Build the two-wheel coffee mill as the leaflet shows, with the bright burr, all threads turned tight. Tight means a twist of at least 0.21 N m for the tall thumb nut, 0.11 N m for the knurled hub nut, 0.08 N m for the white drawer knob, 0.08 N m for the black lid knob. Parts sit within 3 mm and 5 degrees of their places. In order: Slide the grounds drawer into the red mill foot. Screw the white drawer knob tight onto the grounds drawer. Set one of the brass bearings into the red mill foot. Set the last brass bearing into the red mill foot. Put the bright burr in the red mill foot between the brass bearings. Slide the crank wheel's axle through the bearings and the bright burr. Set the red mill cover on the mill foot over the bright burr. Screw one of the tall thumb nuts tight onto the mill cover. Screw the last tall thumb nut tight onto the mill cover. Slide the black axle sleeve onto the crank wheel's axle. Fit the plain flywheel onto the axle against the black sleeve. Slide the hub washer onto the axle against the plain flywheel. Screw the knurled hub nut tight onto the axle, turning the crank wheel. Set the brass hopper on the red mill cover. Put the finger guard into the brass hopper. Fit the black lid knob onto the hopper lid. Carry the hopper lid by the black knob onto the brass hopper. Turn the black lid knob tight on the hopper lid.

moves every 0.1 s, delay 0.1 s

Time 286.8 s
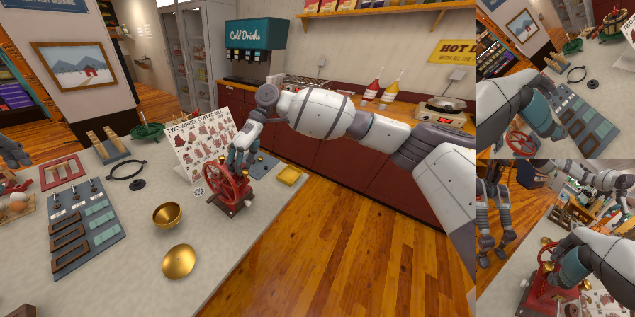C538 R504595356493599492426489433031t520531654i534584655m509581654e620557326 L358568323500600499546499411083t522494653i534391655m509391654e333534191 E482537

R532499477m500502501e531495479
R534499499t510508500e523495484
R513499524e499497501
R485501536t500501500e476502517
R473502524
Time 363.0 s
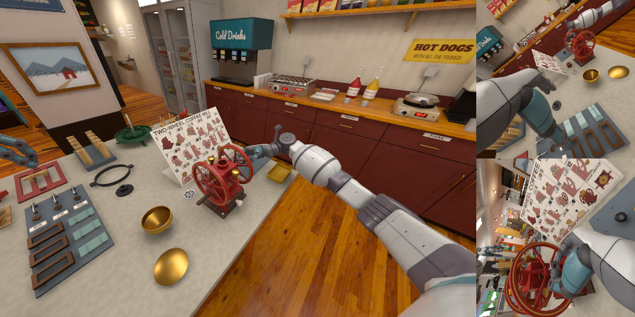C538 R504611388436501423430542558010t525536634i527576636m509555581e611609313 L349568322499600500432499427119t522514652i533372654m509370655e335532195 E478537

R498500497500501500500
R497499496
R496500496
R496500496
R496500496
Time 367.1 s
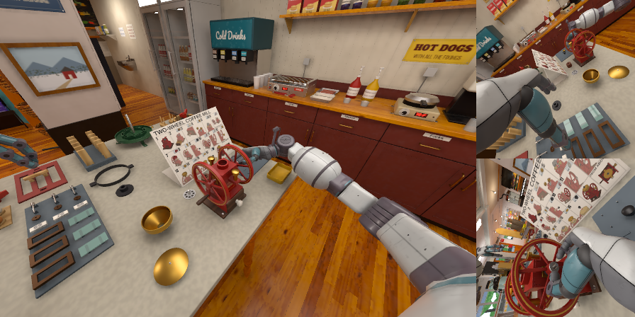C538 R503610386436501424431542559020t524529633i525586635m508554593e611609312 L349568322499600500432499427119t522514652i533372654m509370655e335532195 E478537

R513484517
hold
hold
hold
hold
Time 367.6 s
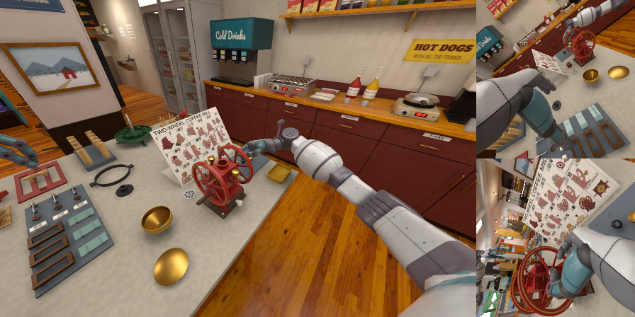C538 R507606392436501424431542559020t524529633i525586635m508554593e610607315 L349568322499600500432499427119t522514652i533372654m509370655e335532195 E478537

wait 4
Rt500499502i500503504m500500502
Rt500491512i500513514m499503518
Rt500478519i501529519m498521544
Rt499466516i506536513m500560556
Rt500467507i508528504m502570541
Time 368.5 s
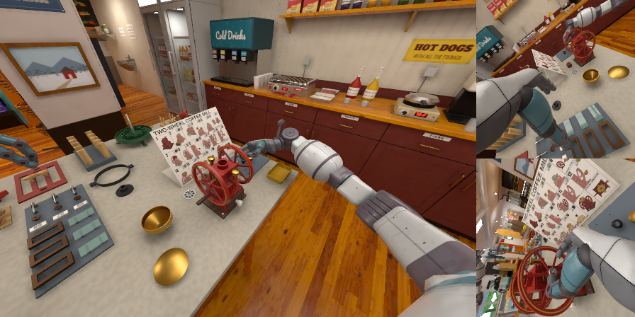C538 R507606392436501424431542559051t525515649i525609653m507563626e610607315 L349568322499600500432499427119t522514652i533372654m509370655e335532195 E478537

Rt498480500m502549516
Rt498492499i504504500m502525501
Rt498496499m500510500
hold
hold
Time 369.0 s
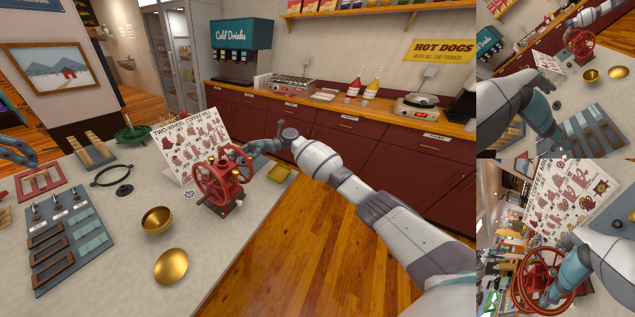C538 R507606392436501424431542559119t522487652i534628654m509629655e610607315 L349568322499600500432499427119t522514652i533372654m509370655e335532195 E478537

hold
hold
R502499506503500497500t500501500i499500500m500499500
R504498513508500493500t500504501i500497500m500496500
R507495525515501487500t500507501i500493500m500493500
R508495533521501482500t499509501i500491500m500490500
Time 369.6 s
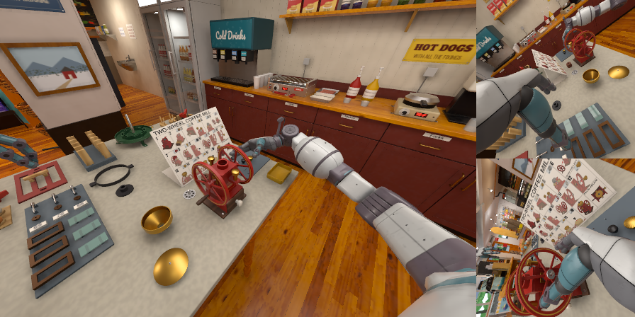C538 R508606396436514424435543563114t522490653i533623656m509626655e610603318 L349568322499600500432499427119t522514652i533372654m509370655e335532195 E478537

R510495539526501478500t499511501i500493499m500489500
R510498540528502476500t500511500i500494499m500489500
R510502540528502475500t500511500i500492500m500489500e501466517
R509508537528502475500t500511500i500490500m500489500
R507516534529502475500t500510500i500489500m501489500
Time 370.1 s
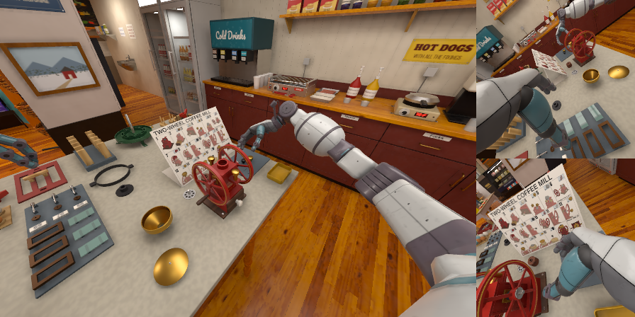C538 R515608417451567444453533581082t521507653i533609655m509609655e609586328 L349568322499600500432499427119t522514652i533372654m509370655e335532195 E478537

R506522531529502475500t500511500i500490500m501489500
R505526529529501475500t500510500i500490500m500489500
R505528528528501476500t500510500i500490500m500489500
R504527525526501478500t500508500i500495500m500495500
R503524520522501481500t500502500i500495500m500496500
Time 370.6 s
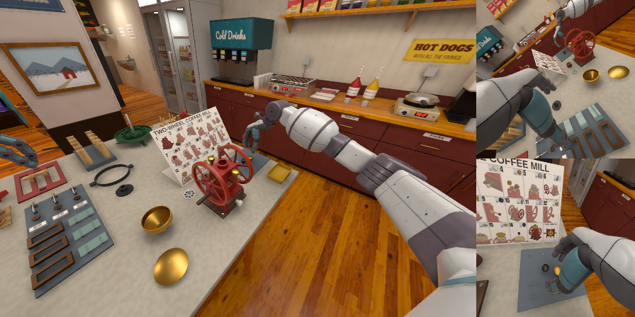C538 R520621433486598484464510593052t521522653i533594655m509593655e609583330 L349567322499600500432499427119t522514652i533372654m509370655e335532195 E478537

R501517514516501487500t500502500
R500512509510501492500i500497499m500497499e499500500
R500507504505500496500t500508499i500495499m500495499
Rt500501500i501500500m500501500
R500501499m500502500
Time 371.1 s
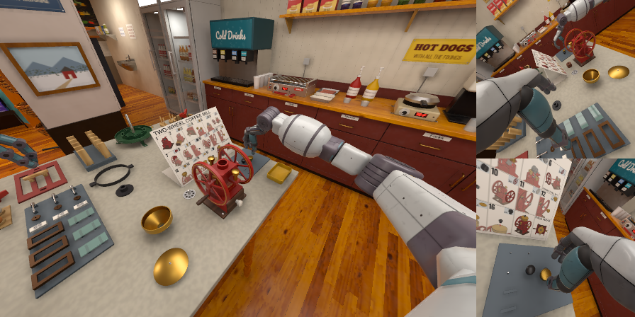C538 R521627439500600500466500594042t521527653i533589654m509589654e608583330 L349568322499600500432499427119t522514652i533372654m509370655e335532195 E478537

hold
Rt500499500i500501500m500501500
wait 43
R500505500
R500512499501501500500
R501521498
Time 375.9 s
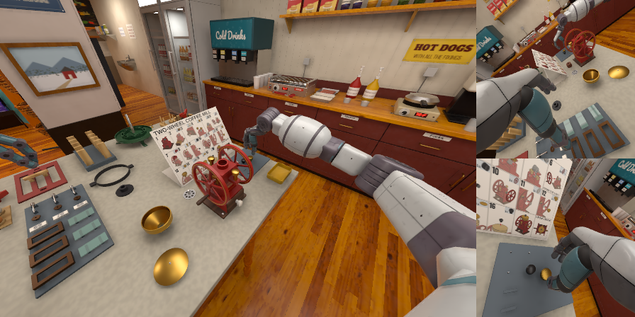C538 R521628438500600500466500594047t521524653i534592655m509592654e608584329 L349568322499600500432499427119t522514652i533372654m509370655e335532195 E478537

R501525498
R501525499
R500522500t500502500i500498500m500499500
R500517500t500505500i500495500m500495500
R500510500t500505500i500495500
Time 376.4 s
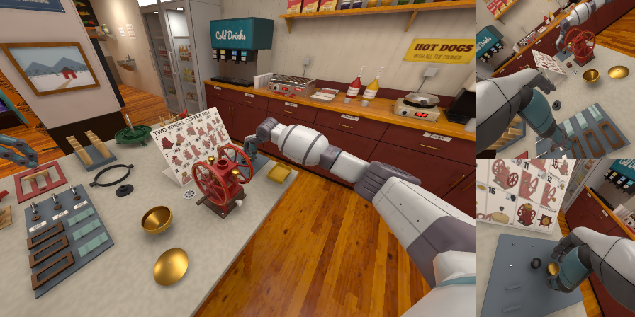C538 R521640438500600500467500594044t521526653i534590655m509591654e607589328 L349568322499600500432499427119t522514652i533372654m509370655e335532195 E478537

Rt500505500i500495500m500495500
Rt500504500i500495500m500495500
R499500500t500504500i500495500
Rt500504500i500495500m500495500
Rt500504500i500495500m500495500
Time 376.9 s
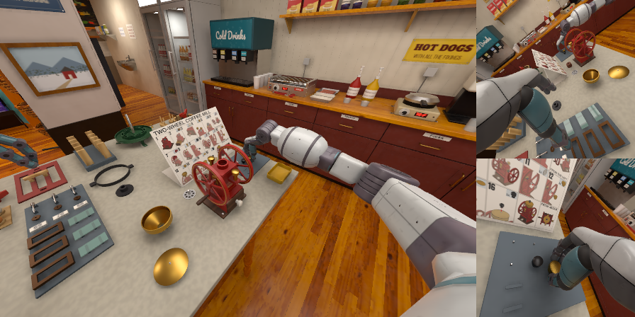C538 R521641438500600501467499594029t521532653i534582655m509583654e607589327 L349568322499600500432499427119t522514652i533372654m509370655e335532195 E478537

Rt500504500i500495500
Rt500499500i499500500m500499500
Rt501509498i499496499m500497499
Rt502518495i499492497m499493497
Rt502525493i499488496m499490496
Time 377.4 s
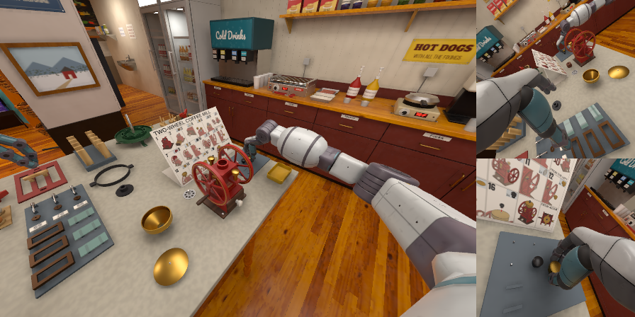C538 R521641438500600501467499594025t521534653i534580655m509580654e607589327 L349568322499600500432499427119t522514652i533372654m509370655e335532195 E478537

Rt502523493
R500500500t502523493i498488496m500490496
hold
hold
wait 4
Lt514494502i501492497m500497500
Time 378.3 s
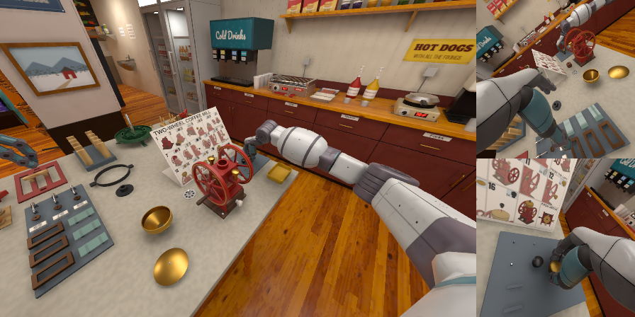C538 R521641438500600501467499594023t521536653i534579654m509580654e607589327 L349568322499600500432499427119t522514652i533372654m509370655e335532195 E478537

Lt554458499i502476488m499483497
Lt574421479i503464478m499467491
Lt555393454i504459468m498455480
Lt500394441i503471476m498459476
Li501486486m498479485
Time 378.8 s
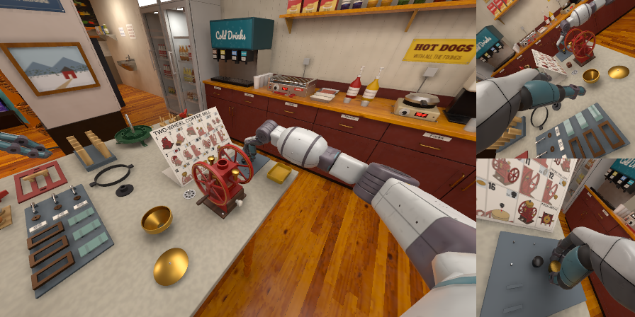C538 R521641438500600501467499594023t521536653i534579654m509580654e607589327 L349568322499600500432499427060t599406613i537330628m507322637e335532195 E478537

Lt477468480m499491492
Lt491494498i496510510m499506504
Lt497514510i489544529m499541521
Rt504523493 Lt489532515i488584534m500604511
Lt475548511i493595520m502617468
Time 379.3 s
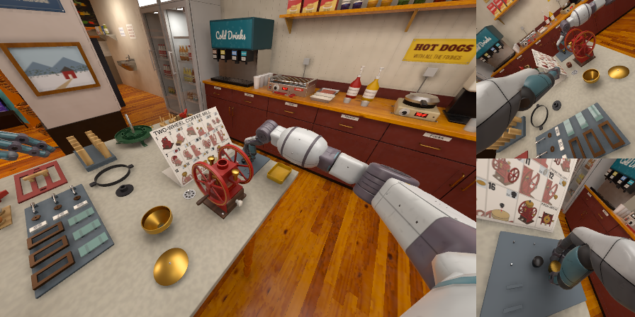C538 R521641438500600501467499594023t521536653i534579654m509580654e607589327 L349568322499600500432499427016t573381601i529351644m506340646e335532195 E478537

Lt460556496i499572502m503582445
Lt469540492i501537495m502531456
Lt482523495
Lt490504493i501506498m500502492
R500499500 L501500500t496501497i501503499
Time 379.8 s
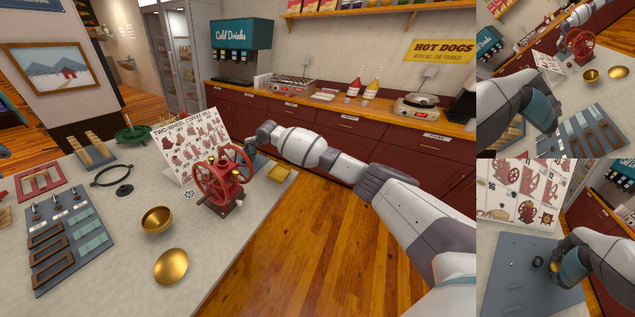C538 R521641438500600501467499594023t522536653i534579654m509580654e607589327 L349568322499600500432500427000t534444604i525436655m508445599e335532195 E478537

R500493500 L506501501501503503500t497501497i500502499
R500485500 L513503502503508506500i500499500
R500474498497501501500 L526506504506515511500i500503499
R500468494491503503500 L537509506508522516500i500502500
R499467489482506507500e494484510 L545511508509527520500e500496509
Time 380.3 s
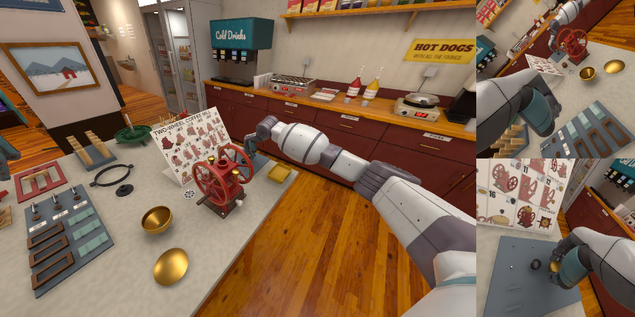C538 R521632437498600496468503595023t522536653i534579654m509580654e608586329 L357570324486599509420494441000t530445600i526440654m508445593e335532196 E478537

R499472482473509510500e490485511 L548512508510529522500
R498475479468510513500 L548512508510529522500
R497477477466511514500 L548513507510529522500i500501500
R497478476465511514500 L547513507511529522500
R498479475464511513500 L546513507511530522500e500498515
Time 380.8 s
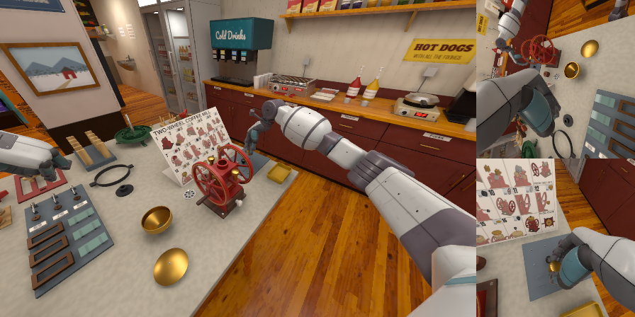C538 R518619424472583451478545587023t522536653i534580654m509580654e602582333 L380576328462584539407467482000t530445600i526440654m508445593e335531202 E478537

R498480474464511513500 L546513507510530521500e501496517
R497482473465511514500 L545514507510529521500e502497518
R497487470465511514500 L545514507510529522500e502498521
R496492468465511514500 L544515507510529522500
R495499464465510513500 L544514508510529522500
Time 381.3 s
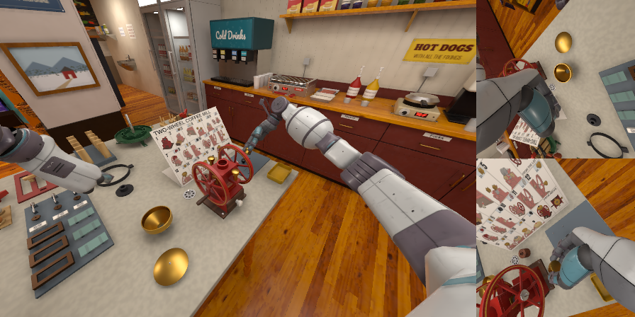C538 R515609408445534423476581553023t522536653i534580654m509580654e600587332 L402581333464559573427434517000t530446600i526440654m508445593e336530212 E478537

R493503463468509513500 L543514508510529521500
R489505465477506509500e513524481 L542514508511530522500e505500526
R486503471488503505500 L541514508511530522500e507499527
R488499482 L541513508511529522500
R494501492 L540514508510529522500
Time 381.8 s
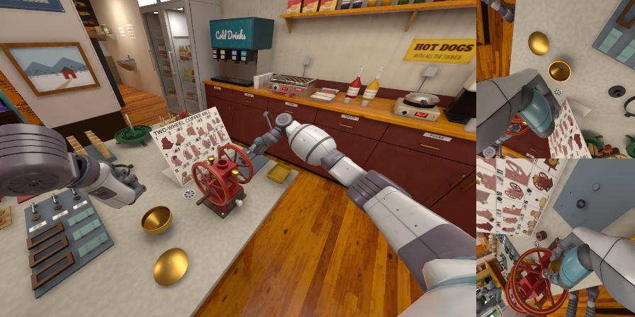C538 R510608394436501423467590528023t522536653i534580654m509580654e604596326 L422586337487536593465411529000t530446600i526440654m508445593e339530223 E478537

R499500499499500500500 L540514510510529522500
L540513511510529522500
L541513511510529522500e510500530
R500500500 L541512511511529522500e511498530
L540511512511529522500
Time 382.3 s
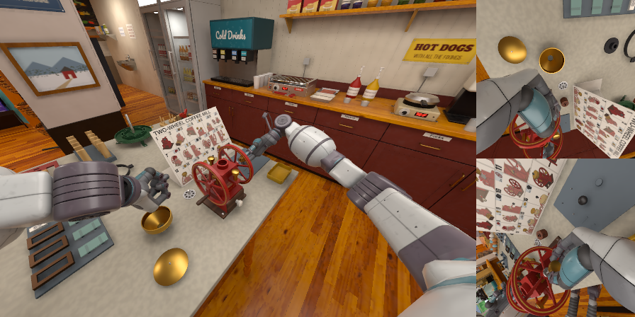C538 R509609393436500423467591527023t522536653i534580654m509580654e605597325 L447593343530519594518403514000t530446600i526440654m508445593e345531241 E478537

L540512512510529521500
L536509512509526520500
L532509510508523517500
L523506507506517513500
L514504504504511508500
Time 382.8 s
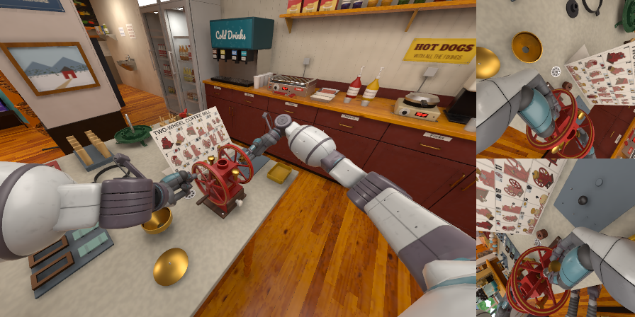C538 R509608393436500423467591527023t522536653i534580654m509580654e605597325 L465597347560520577548414485000t530446600i526440654m508445593e352529254 E478537

L506501502502505504500
hold
hold
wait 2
R499500499501500499500
R498500498
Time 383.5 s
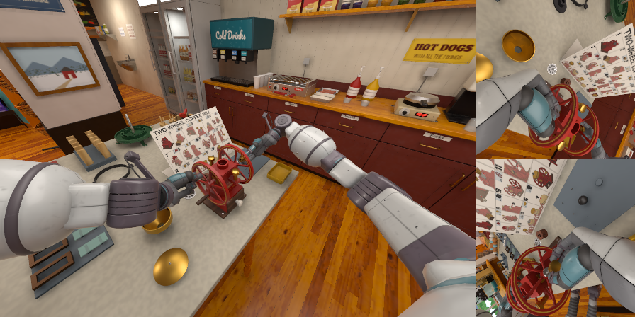C538 R509608393436500423468591527023t522536653i534580654m509580654e605597325 L467598347563521575550416481000t530446600i526440654m508445593e353528256 E478537

R497500497
R497500496
R497499496
R497499495
R496499495
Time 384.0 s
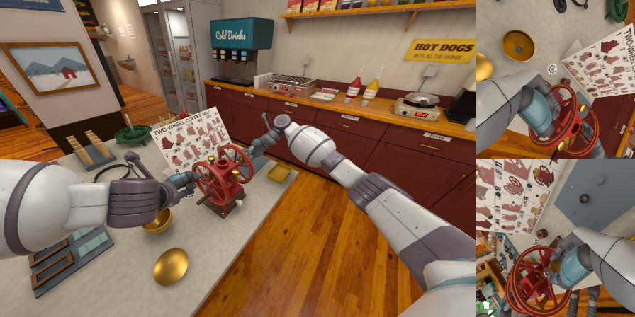C538 R507609392436501423468591528023t522536653i534580654m509580654e605597324 L467598347563521575550416482000t530446600i526440654m508445593e353528256 E478537

R496500496
R497500496
R497500496
R497500496
R497499497
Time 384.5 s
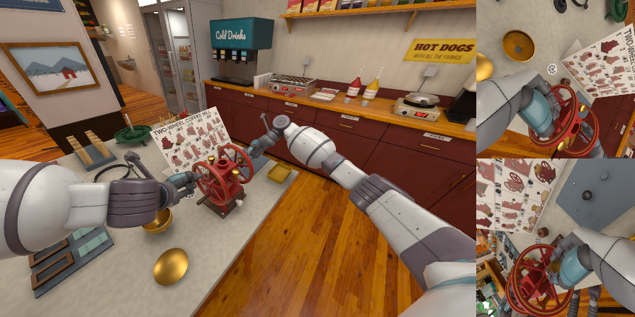C538 R506608390436501423468591528023t522536653i534580654m509580654e606598323 L467598347563521575550416482000t530446600i526440654m508445593e353528256 E478537

R498500498
hold
hold
R499500498 L509500511
Rt502519495i498488497m499491497 L519500520
Rt502517495i498490497m499492497 L526499512
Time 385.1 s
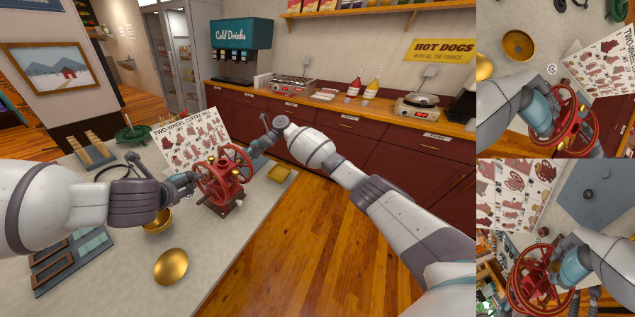C538 R505609389436502423468591528023t522536653i534580654m509580654e606598323 L468598349563521575550416481000t530446600i526440654m508445593e354528257 E478537

R499500498t502515496i498490498 L526501493
Rt502515496i498491498m500493498 L529512477
R498499497t502514496m500494498 L531526472
Rt502514497 L524543479
Rt502513497i499492498 L509551492
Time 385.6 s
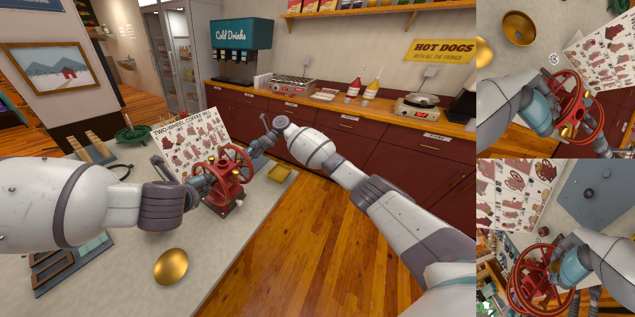C538 R505609389436501423468591528024t521535653i534580655m509580654e606598323 L482602346563521575550416481000t530446600i526441654m508445593e362533270 E478537

Rm500494498 L488551509i500499500
L472541521
L460519530
R499500500500499500500 L458497532i500498501
L465472528
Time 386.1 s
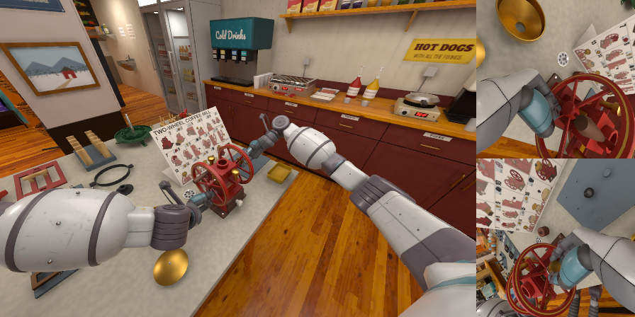C538 R505609388436502423468591528024t521535653i534579655m509580654e606598323 L474622352563521575550415481000t529446600i526441653m508445593e359545266 E478537

L477455520500500500500i500499500
L496448505i500501500
L512450491e504459499
Rt503513497 L529464477
L538481470
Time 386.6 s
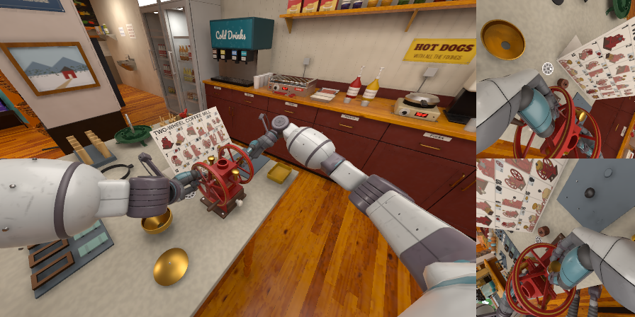C538 R505609389436502423468591528024t521535653i534579655m509580654e606598323 L469601356563521575550415481000t530446600i526440654m508445593e358527263 E478537

L540508468
L535528472i500502499
L521546483i500502499
L505553495i500502499
R500499499 L485550512i500501500
